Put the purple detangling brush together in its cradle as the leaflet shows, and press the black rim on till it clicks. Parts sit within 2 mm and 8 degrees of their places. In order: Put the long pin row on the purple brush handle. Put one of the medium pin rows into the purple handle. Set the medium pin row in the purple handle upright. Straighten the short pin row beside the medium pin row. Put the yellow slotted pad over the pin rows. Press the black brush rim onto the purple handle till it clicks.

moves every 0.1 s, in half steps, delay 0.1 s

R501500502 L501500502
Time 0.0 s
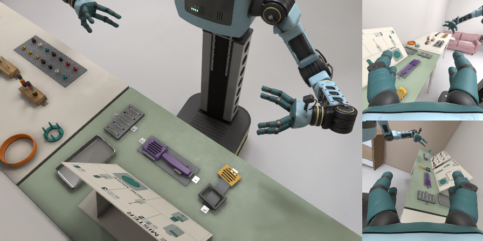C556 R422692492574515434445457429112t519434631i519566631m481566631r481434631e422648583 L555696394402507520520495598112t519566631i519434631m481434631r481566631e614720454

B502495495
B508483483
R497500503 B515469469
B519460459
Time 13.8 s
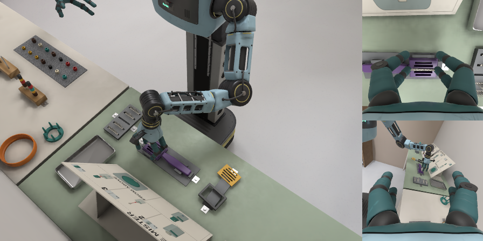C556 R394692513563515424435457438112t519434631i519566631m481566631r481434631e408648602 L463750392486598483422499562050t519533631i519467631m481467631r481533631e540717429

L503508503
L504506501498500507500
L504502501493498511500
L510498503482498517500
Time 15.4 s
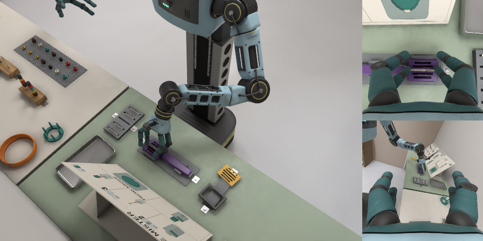C556 R394692513563515424435457438112t519434631i519566631m481566631r481434631e408648602 L465751394465583456422500562054t519536631i519465631m481465631r481534630e557722436

L503498501498500501500m500499500
L504486505495500504500
L507472508490500508500
L513464514482500515500
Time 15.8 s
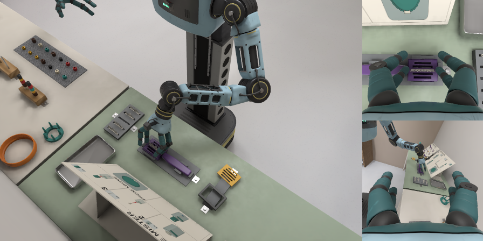C556 R394692513563515424435457438112t519434631i519566631m481566631r481434631e408648602 L465751395465582455422500562057t519537631i519464631m481463631r481537631e558722436

L517464518477502520500
L513476514480502517500
hold
L503496503
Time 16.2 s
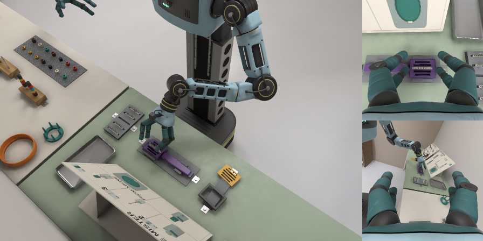C556 R394692513563515424435457438112t519434631i519566631m481566631r481434631e408648602 L467745397458574447422500562057t519537631i519464631m481463631r481537631e564722439

hold
hold
hold
L479500511502500499500t500499500i500502500m500502500r500498500
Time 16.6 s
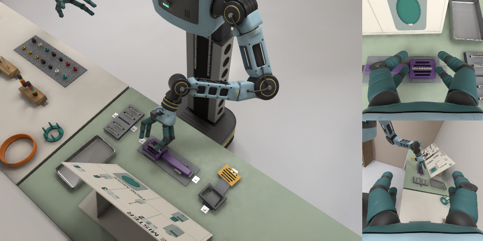C556 R394692513563515424435457438112t519434631i519566631m481566631r481434631e408648602 L467744397456571445422500563057t519537631i519464631m481463631r481537631e565722439

L453500522e444518496
L421502535503500497500e413524498
L403504544t500498500i500502500m500502500r500498500e393524502
L390504550503500497500i500500501m500501500r500500501e383522510
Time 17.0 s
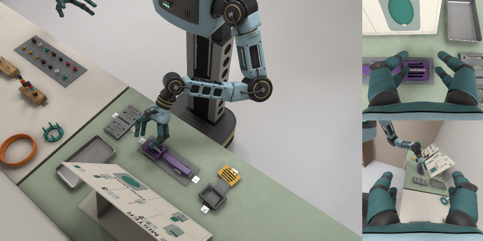C556 R394692513563515423435457438112t519434631i519566631m481566631r481434631e408648602 L462745399456572446422500563055t519536631i519465631m481464631r481536631e558725439

L387502553e381514515
L391502552502500499500i500499500e386506518
L400502549502500499500e396500518
L415500542504500499500
